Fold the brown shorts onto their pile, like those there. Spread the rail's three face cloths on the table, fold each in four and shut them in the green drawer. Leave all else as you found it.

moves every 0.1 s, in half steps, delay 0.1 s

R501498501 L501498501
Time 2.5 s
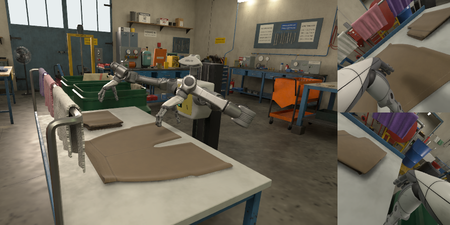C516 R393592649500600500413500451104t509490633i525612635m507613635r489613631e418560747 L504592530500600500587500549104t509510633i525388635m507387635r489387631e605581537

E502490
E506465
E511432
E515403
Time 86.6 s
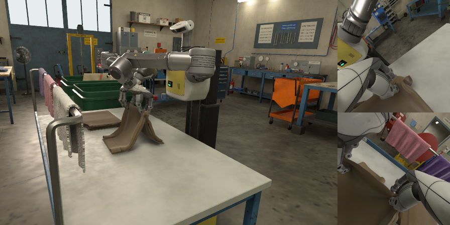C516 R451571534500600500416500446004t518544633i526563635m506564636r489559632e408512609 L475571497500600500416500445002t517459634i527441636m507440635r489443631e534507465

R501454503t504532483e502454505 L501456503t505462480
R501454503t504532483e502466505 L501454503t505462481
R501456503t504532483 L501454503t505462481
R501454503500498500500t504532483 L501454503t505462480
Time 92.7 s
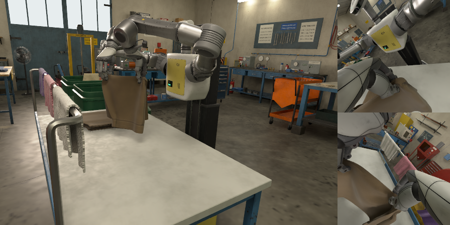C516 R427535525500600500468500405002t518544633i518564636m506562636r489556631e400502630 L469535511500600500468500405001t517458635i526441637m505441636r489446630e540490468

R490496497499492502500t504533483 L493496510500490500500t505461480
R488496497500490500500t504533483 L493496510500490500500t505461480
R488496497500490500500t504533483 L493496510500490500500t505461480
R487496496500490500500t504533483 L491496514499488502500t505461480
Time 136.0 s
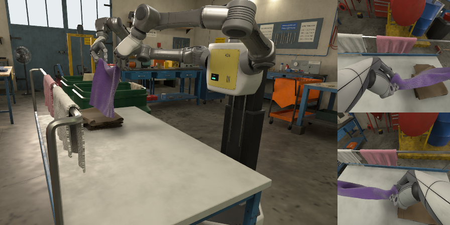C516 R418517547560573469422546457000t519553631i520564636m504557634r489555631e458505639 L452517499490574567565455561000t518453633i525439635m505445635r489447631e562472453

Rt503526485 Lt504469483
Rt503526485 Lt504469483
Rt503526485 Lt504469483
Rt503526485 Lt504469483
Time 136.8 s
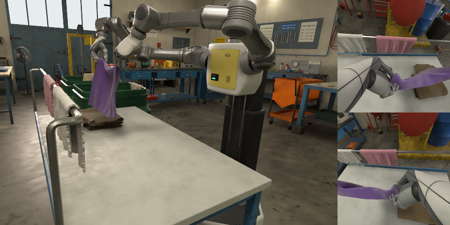C516 R418517547560573469422546457000t519553631i520564636m504557634r489555631e458505639 L452517499490574567565455561000t518453633i525439635m505445635r489447631e562472453

Rt503526485 Lt504469483
Rt503526485 Lt504469483
Rt503526485 Lt504469483
Rt503526485 Lt504469483
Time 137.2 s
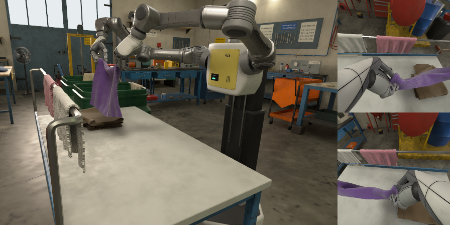C516 R418517547560573469422546457000t519553631i520564636m504557634r489555631e458505639 L452517499490574567565455561000t518453633i525439635m505445635r489447631e562472453

Rt503526485 Lt504469483
Rt503526485 Lt504469483
Rt503526485 Lt504469483
Rt503526485 Lt504469483
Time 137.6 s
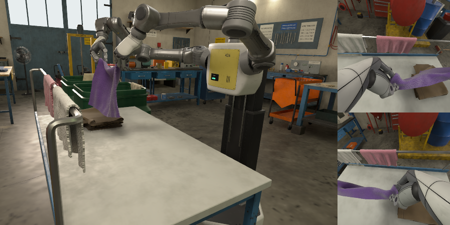C516 R418517547560573469422546457000t519553631i520564636m504557634r489555631e458505639 L452517499490574567565455561000t518453633i525439635m505445635r489447631e562472453

Rt503526485 Lt504469483
Rt503526485 Lt504469483
Rt503526485 Lt504469483
Rt503526485 Lt504469483
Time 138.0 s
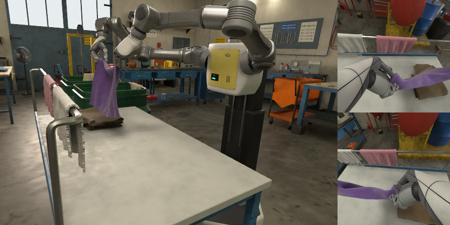C516 R418517547560573469422546457000t519553631i520564636m504557634r489555631e458505639 L452517499490574567565455561000t518453633i525439635m505445635r489447631e562472453

Rt503526485 Lt504469483
Rt503526485 Lt504469483
Rt503526485 Lt504469483
Rt503526485 Lt504469483
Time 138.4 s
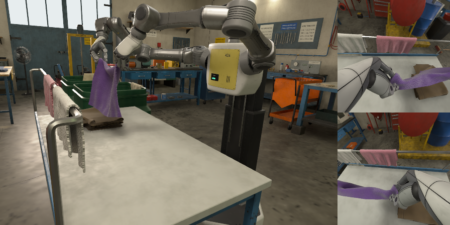C516 R418517547560573469422546457000t519553631i520564636m504557634r489555631e458505639 L452517499490574567565455561000t518453633i525439635m505445635r489447631e562472453

Rt503526485 Lt504469483
Rt503526485 Lt504469483
Rt503526485 Lt504469483
Rt503526485 Lt504469483
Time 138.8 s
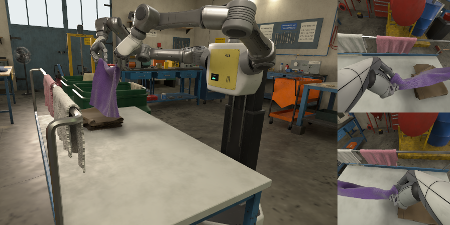C516 R418517547560573469422546457000t519553631i520564636m504557634r489555631e458505639 L452517499490574567565455561000t518453633i525439635m505445635r489447631e562472453

Rt503526485 Lt504469483
Rt503526485 Lt504469483
Rt503526485 Lt504469483
Rt503526485 Lt504469483
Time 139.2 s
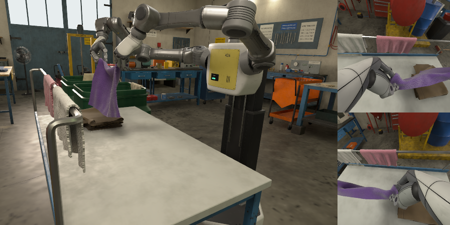C516 R418517547560573469422546457000t519553631i520564636m504557634r489555631e458505639 L452517499490574567565455561000t518453633i525439635m505445635r489447631e562472453

Rt503526485 Lt504469483
Rt503526485 Lt504469483
Rt503526485 Lt504469483
Rt503526485 Lt504469483
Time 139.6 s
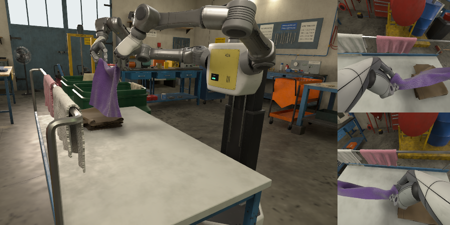C516 R418517547560573469422546457000t519553631i520564636m504557634r489555631e458505639 L452517499490574567565455561000t518453633i525439635m505445635r489447631e562472453

Rt503526485 Lt504469483
Rt503526485 Lt504469483
Rt503526485 Lt504469483
Rt503526485 Lt504469483
Rt503526485 Lt504469483
R506502497t503526485 L506502497t504469483
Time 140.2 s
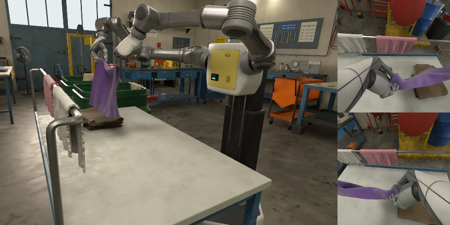C516 R418517547560573469422546457000t519553631i520564636m504557634r489555631e458505639 L452517499490574567565455561000t518453633i525439635m505445635r489447631e562472453

R508510493t503526485 L508510493t504469483
R510516490t503526485 L509518487t504469483
R512520486t503526485 L510522485t504469483
R512522486t503526485 L513522484t504469483
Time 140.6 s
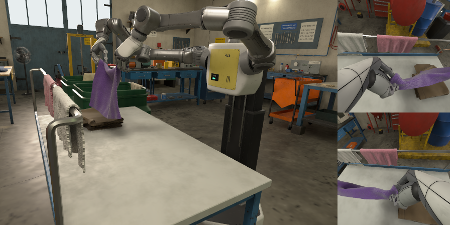C516 R419520546560573469422546457000t519553631i520564636m504557634r489555631e458507639 L453520498490574567565455561000t518453633i525439635m505445635r489447631e563474451

R512524486501500498500t503526485 L513524484501500498500t504469483
R515524485t503526485 L513526484t504469483
R516528483t503526485 L514528483t504469483
R516530483501502498500t503526485 L516530483501502498500t504469483
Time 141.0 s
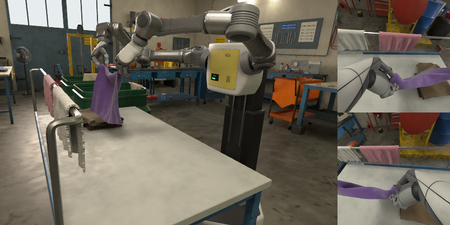C516 R421525543561573469422547458000t519553631i520564636m504557634r489555631e458509639 L455525495490574567565454560000t518453633i525439635m505445635r489447631e564476450

R515530485t503526485 L516530483t504469483
R515530485t503526485 L516532483503500499500t504469483
R515534485501500498500t503526485 L516534483t504469483
R516536488t503526485 L515536485501500498500t504469483
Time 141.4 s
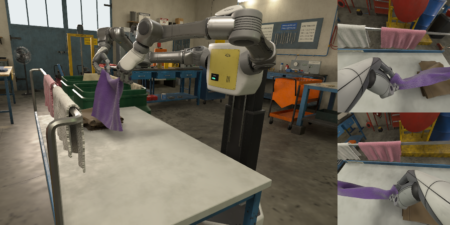C516 R424533539561573469422548459000t519553631i520564636m504557634r489555631e459514638 L458533491491573568565452559000t518453633i525439635m505445635r489447631e567481446

R515536490501500498500t503526485 L514536487501502498500t504469483e500516496
R513534493503500499500t503526485 L512536491501502498500t504469483
R514536496504502497500t503526485 L512536495502500496500t504469483
R513536500t503526485 L512538499t504469483
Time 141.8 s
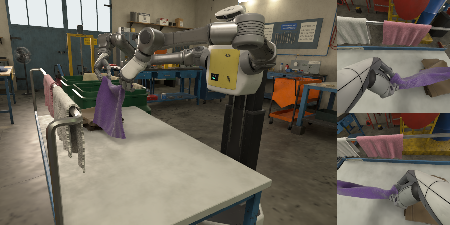C516 R426540538562572470423549459000t519553631i520564636m504557634r489555631e459517638 L460540489493573568565451558000t518453633i525439635m505445635r489447631e568483445

R513538505501500498500t503526485 L512538504504500497500t504469483
R516540509502500496500t503526485 L517538507t504469483
R521540511t503526485 L521540511502502496500t504469483
R527540517503502495500t503526485 L525538513502502496500t504469483
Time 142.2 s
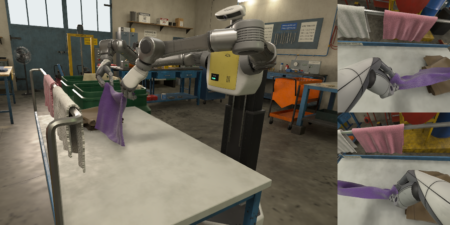C516 R429549538564571470424552461000t519553631i520564636m504557634r489555631e460523640 L462549489494571570564449557000t518453633i525439635m505445635r489447631e569489443

R533538520503500495500t503526485 L532540517505500496500t504469483
R536538522503500495500t503526485 L535540519505500496500t504469483
R540538524505500496500t503526485 L539540521503502495500t504469483e505512496
R540538524506500494500t503526485 L540538524504502493500t504469483e507512495
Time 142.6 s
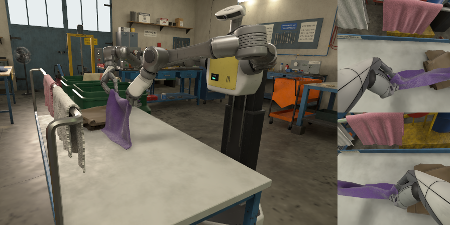C516 R435558543566570471425555462000t519553631i520564636m504557633r489555631e462527647 L469558493497570572562445556000t518453633i525439635m505445635r489447631e571492442

R540538526504500493500t503526485 L540536524506500494500t504469483e511518492
R540538526504502493500t503526485 L541538522506500494500t504469483
R541536525503502495500t503525485 L541538522503502495500t504469483
R540534524505500496500t503525485 L539536521503502495500t504469483
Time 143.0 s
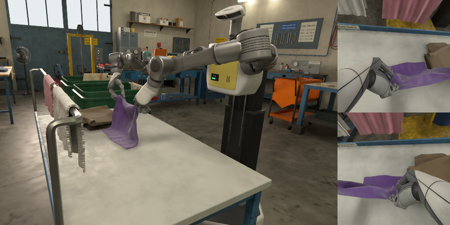C516 R443566548568568473427559465000t519553631i520564636m504557633r489555631e465531653 L477566498501568574560441554000t518453633i525439635m505445635r489447631e574496440

R538534523506500494500t503525485e509506521 L538536523506502494500t504469483
R538534523504500493500t503525485e508506518 L538534523506502494500t504469483
R537532524504500493500t503525485e512514520 L538532523504500493500t504469483
R539532525504500493500t503525485e512514520 L538532523504500493500t504469483
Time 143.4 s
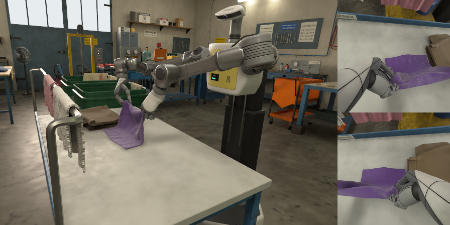C516 R451574553571565474430563467000t519553631i520564636m504557633r489555631e468533659 L484574503504565576558437551000t518453633i525439635m505445635r489447631e575499439

R539530525504500493500t503525485e511512517 L539530525506502494500t504469483
R539530525506500494500t503525485 L539530525506502494500t504469483
R540528526506500494500t503525485 L540530524504500493500t504469483
R539526525504500493500t503525485 L538528523504500493500t504469483
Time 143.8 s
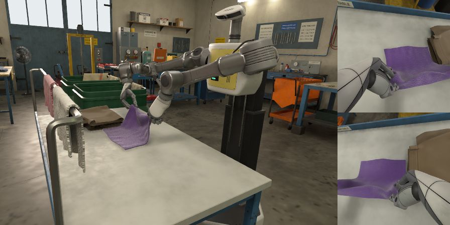C516 R459580558574563476433567469000t519553631i520564636m504557633r489555631e471535664 L492580508508562578555432549000t518453633i525439635m505445635r489447631e577503438

R539526525504500493500t503525486m501492497 L540526524505500496500t504469483
R538526523503500495500t503525486 L540526524505500496500t504469483
R536524522505500496500t503525485 L538524523503500495500t504469483e503514499
R536522522505500496500t503525485 L536524522503500495500t504469483e503512499
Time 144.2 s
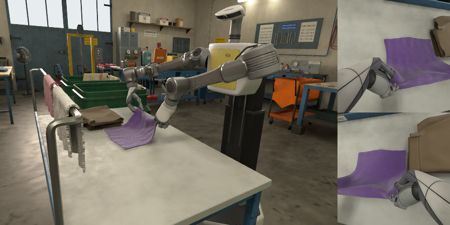C516 R467586563576560477436571471000t519553631i519564636m504557633r489555631e474536669 L500586513510560579553429547000t518453633i525439635m505445635r489447631e579507437

R535522523503500495500t503526485 L535522523503502495500t504469483
R536522522503498495500t503526485 L536522522505500496500t504469483
R534520521503498495500t503525485 L534520521503500495500t504469483
R534518521t503525485 L535520519502500496500t504469483
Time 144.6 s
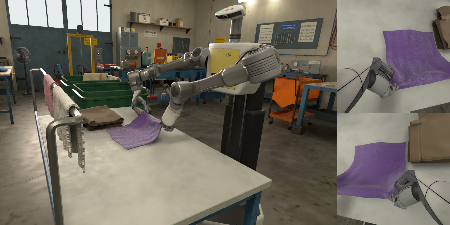C516 R474591568579558479438574472000t519553631i519564636m504557633r489555631e477537673 L507591518512558581550426545000t518453633i525439635m504445635r489447631e580511437

R533518520502500496500t503525485 L533518520502500496500t504469483
R531518519504500497500t503525485 L533518520504500497500t504469483
R529516518504500497500t503525485 L531516519504500497500t504469483
R529514518502500496500t503525485 L527516517502500496500t504469483
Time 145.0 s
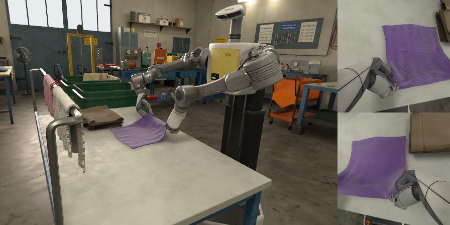C516 R480595572580557480440575474000t519553631i519564636m504557633r489555631e479538677 L513595522514556582548424544000t518453633i525439635m504445635r489447631e582515436

R528512515502500496500t503525485 L527512517t504469483
R525512516502500496500t503525485 L527512517501500498500t504469483
R524510515t503525485 L525512513504500497500t504469483e502510501
R522510514501500498500t503525485 L523510512t504469483
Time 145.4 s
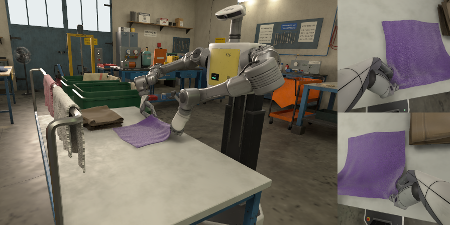C516 R485598575581555481441577474000t519553631i519564636m504556633r489555631e481539679 L518598525514556582547423544000t518453633i525439635m504445635r489447631e583518436

R523510512502500496500t503525485 L521508511t504469483
R521508511t503525485 L521508511501500498500t504469483
R519506510t503525485 L519508510t504469483
R512504507t503525485 L513506509t504469483
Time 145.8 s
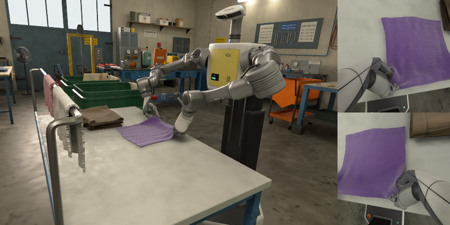C516 R489600578582554481443578475000t519553631i519564636m504556633r489555631e483539681 L522600527515554583546422543000t518453633i525439635m504445635r489447631e584520436

Rt503525485 Lt504469483
Rt503525485 Lt504469483
Rt503525485 L503498499t504469483
Rt503525485 L503498499t504469483
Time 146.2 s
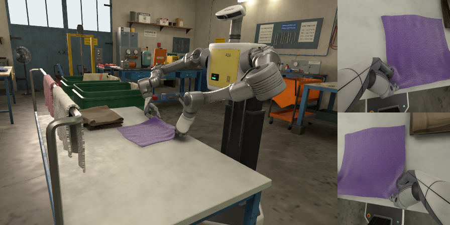C516 R490601579582554481443578475000t519553631i519564636m504556633r489555631e484539682 L523601528515554583545422542000t518453633i525439635m504445635r489447631e585522436

Rt503525485 Lt504469483
Rt503525485 Lt504469483
R504498502t503525485 Lt504469483
R509498505t503525485 L507498504t504469483
R512498507t503525485 L512498507t504469483
R514498508t503525485 L516498509t504469483
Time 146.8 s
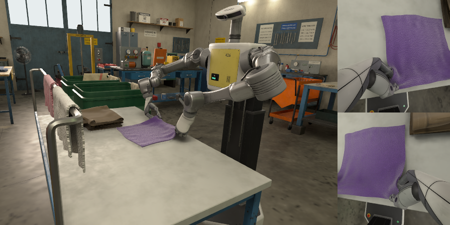C516 R491601579582554481443578475000t519553631i519564636m504556633r489555631e484539683 L524600529515554583546422542000t518453633i525439635m504445635r489447631e585522436

R514498508t502525486m501493497 L514498508t504470484r500499500
R511498506t501515492i502481492m501496498r500502500 L511498506t502479490i497513494m501506496r500497501
R507496504t499498500i503490497m502502501r500506500 L505496503t500495498i499506498m501499499r500494501
R504494500t497484503i504500499m502509502r500509500 L504496502t498509501i500497500m502491500r500489500
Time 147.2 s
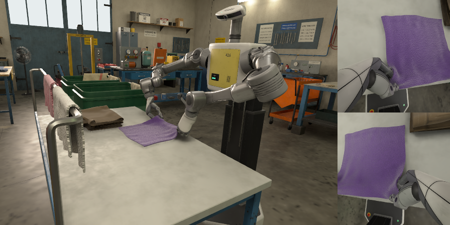C516 R493600581582554481443578475000t519552631i521565636m505557633r489556631e485538684 L526600530515554583545422542000t518453633i525439635m505445635r488446631e586523436

R504494500t497486504i503497499m502506502r500506500 L504494502t499508502i500501500m501494500r500494500
R506494501t497481504i502500499m501510502r500506500 L505494503t498511502i499497501m501492500r500493500
R505494503t498491502i502500500r500503500 L505494503t499506501m501496500r500497500
R506494501t499494500i501505500m500505500r500506500 L505494503t499506500i500495500m500494500r500494500
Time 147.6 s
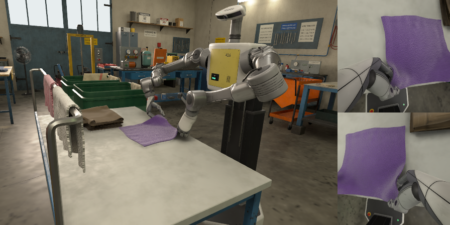C516 R494600581582554481443578475012t516536635i525564635m507565635r489564631e485538684 L526599531515554583545422542010t516463634i525437636m506436635r488437631e586523436

R504494500t499495500i500507500m500506500r500507500 Lt499506500i500493500m500493501r500493500
R504494500t499494500i499509500m500507500r500508500 L504494500t499508500i500491500m500492501r500491500
R504494500 L504494500m500494500
L504496502
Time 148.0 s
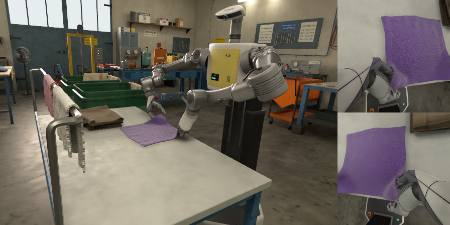C516 R494599581582554481443578475028t515528635i525573635m507573636r489573631e485537685 L527598531515554583545422542028t515471634i525427636m507427636r488427631e586522436

R501496503 L504498500t500501500
R497496510 L508498493
R491496516 L513496484
R489494521 L516496479
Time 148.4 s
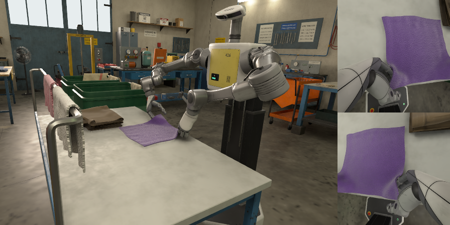C516 R493598583582554481443578475030t515528635i525574635m507574636r489574631e485535686 L528598530515554583545422542030t515473634i525426636m507426635r488426631e588522435

R488494523 L517494477
R487496525 L518494475e519474490
R487494525 L520494476e521478491
R487494525 L520496476e523482492
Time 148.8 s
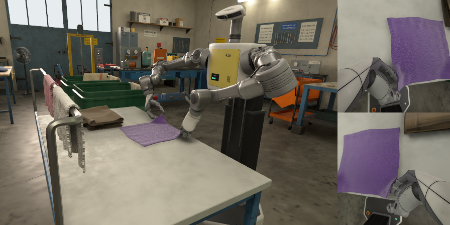C516 R490597588582554481443578475030t515528635i525574635m507574636r489574631e487531689 L531597525515554583546422542030t515473634i525426636m507426635r488426631e593518433

R485494524 L520496476
R489494521 L517494477
R491496518 L512496482
L507498490
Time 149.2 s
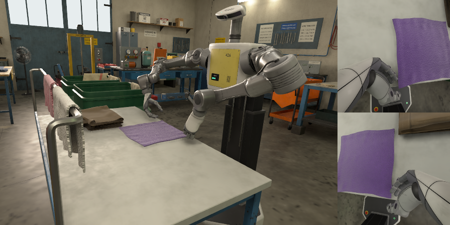C516 R487596592582554481443578475030t515528635i525574635m507574636r489574631e488527692 L534596520515554583546422542030t515473634i525426636m507426635r488426631e598515431

R498498504
L503498499
hold
hold
R503496499t500501500i500499500m500498500r500499500 Li500501500
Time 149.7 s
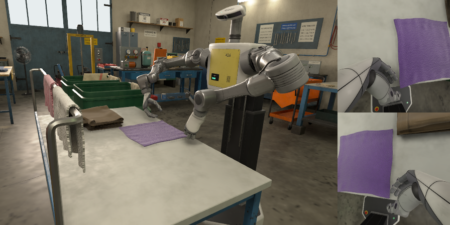C516 R487596593582554481443578475030t515528635i525574635m507574636r489574631e488526692 L535596520515554583545422542030t515473634i525426636m507426635r488426631e598514431

R498490495497500505500t500498500i500502500m500502500r500503500 L498492495497500505500t500503500i500497500m500497500r500497500
R492482489494500511500t499495499i500505500m500505500r500505500 L492484489493500510500t499505500i500495500m500495500r500495500
R488478484492500514500 L491480484491500513500
R487474482491500513500 L490478481491500513500
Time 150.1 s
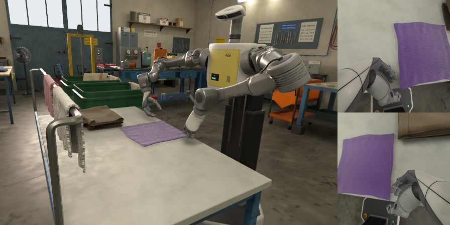C516 R485594591579558479438574473037t514524634i525577635m507578636r489578631e488525692 L533594517512558580550426546038t514476634i525422636m507422635r488421631e600513431

R482472479490500515500t500499500 L486476476492500514500
R477470476490500515500 L480472473491500516500
R474470472489500517500 L477470472489500517500
R471468469488500518500 L474470468488500518500
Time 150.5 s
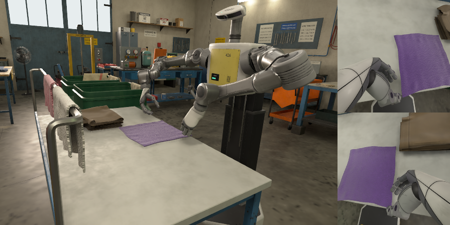C516 R479588585572565475431564467039t514523634i525578635m507579636r489579631e487524692 L528589512506565576558436550040t514477634i525421636m507421635r488421631e604511430

R468468467488500518500 L470472463488500518500
R464468462488500518500 L466472461488500518500
R458470459487502520500 L462472457487500520500e510486499
R455472457487502520500 L457472454489500521500e507490499
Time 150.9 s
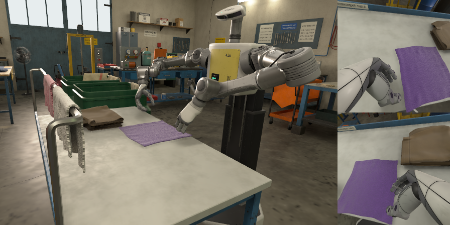C516 R471582577563572469423551462039t514523634i525578635m507579636r489579631e485526689 L520583503497572570566449556040t514477634i525421636m507421635r488421631e607508430

R451474456487500520500 L453474452489500521500e503492499
R450476453487500520500 L450476450486498522500
R447480451486500522500 L448478449486498522500
R445482450484500521500 L444480447486500522500
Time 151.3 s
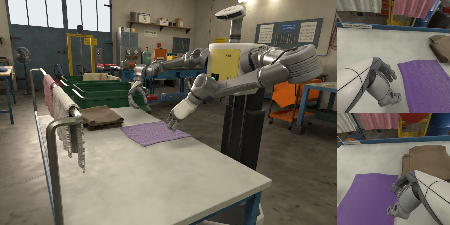C516 R459578567552577462417536458039t514523634i525578635m507579636r489579631e482532683 L509579492486577563572465560040t514477634i525421636m507421635r488421631e608507430

R442486451484502521500 L443484446487500520500
R441488450487502520500 L440486447487500520500e487514502
R441492450487502520500 L440488447489500521500e485518503
R441494450487500520500 L438490446489498521500e485524503
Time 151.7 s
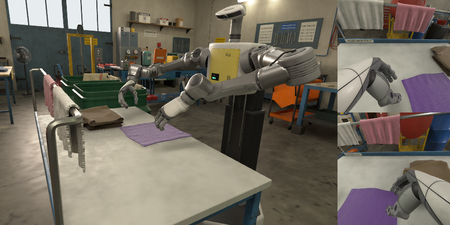C516 R446575556541579455413519455039t514523634i525578635m507579636r489579631e479538675 L496576481475579556577481562040t514477634i525421636m507421635r488421631e606509430

R442498451487502520500 L442496448487498520500e482530504
R443498454487502520500 L441494453487498520500e479530505
R449500456488502518500 L444496456490498519500e478534507
R451502460488500518500 L448498458491500518500e480538507
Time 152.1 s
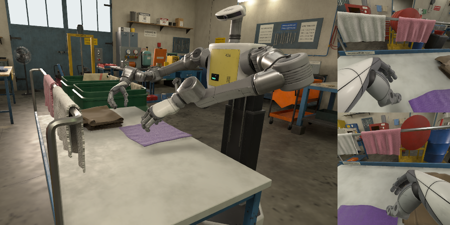C516 R433575546530580448411504454039t514523634i525578635m507579636r489579631e476545666 L482575470464580549578497563040t514477634i525421636m507421635r488421631e602514431

R455502462489500517500 L453500461489500517500e480536507
R459504467490502515500 L455500465489498517500
R465504472490502515500 L462500470491498516500
R471504478492502514500 L471500478493500512500
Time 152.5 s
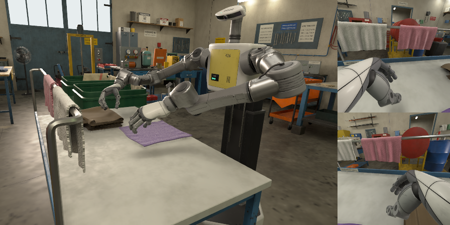C516 R424576538522578442412491454039t514523634i525578635m507579636r489579631e475551659 L472575462456579543577510563040t514477634i525421636m507421635r488421631e599521432

R484500487 L484500487495500509500
hold
L502498501
hold
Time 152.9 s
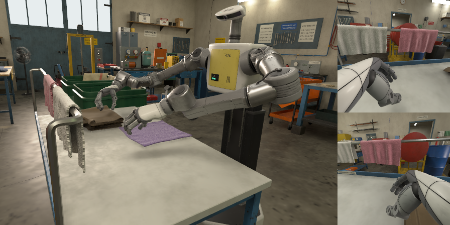C516 R421576536519578441412487455039t514523634i525578635m507579636r489579631e475552657 L470575460453578541577514562040t514477634i525421636m507421635r488421631e598524433

hold
hold
R500500500
hold
hold
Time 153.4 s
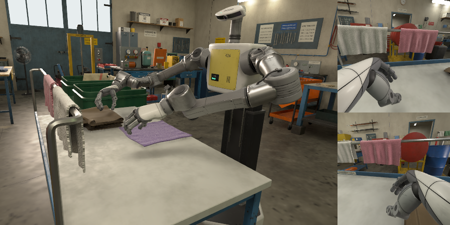C516 R421577536519578441412487455039t514523634i525578635m507579636r489579631e475553657 L470575460453578541577514562040t514477634i525421636m507421635r488421631e598524433

hold
B503500500
B510499500
B521497500
B532495500
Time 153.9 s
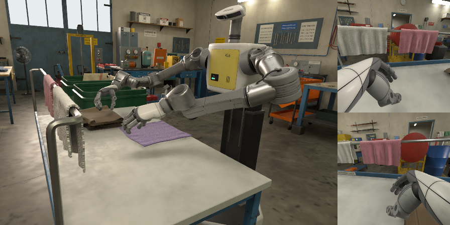C516 R418576535518578440412486455039t514523634i525578635m507579636r489579631e472553655 L467575458452578541577514562040t514477634i525421636m507421635r488421631e594524431

B541494500
B546493500
B548493500
B547493500
